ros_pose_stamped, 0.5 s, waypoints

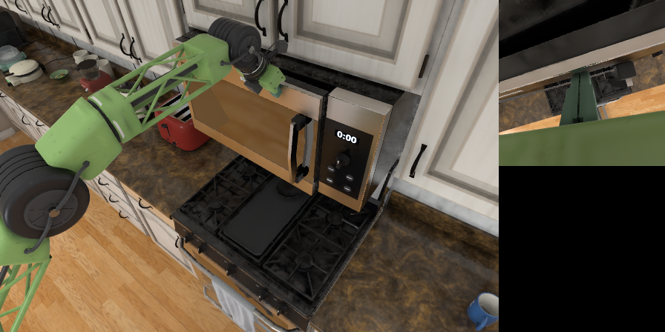R 1107 -308 720, 53 -16 -83, -28 -96 0, 0. Base. Camera 427 -651 1231, 57 40 -72, 49 -87 -8
pose: {position: {x: 1.1070, y: -0.3079, z: 0.7202}, orientation: {x: 0.947, y: -0.136, z: 0.288, w: 0.042}}
gripper: {position: 0.0000}
base: {forward: 0.0000, left: 0.0000, turn_left: 0.000}

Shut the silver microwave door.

pose: {position: {x: 1.1325, y: -0.3164, z: 0.7202}, orientation: {x: 0.946, y: -0.136, z: 0.292, w: 0.042}}
base: {forward: 0.0004, left: 0.0000, turn_left: -0.001}
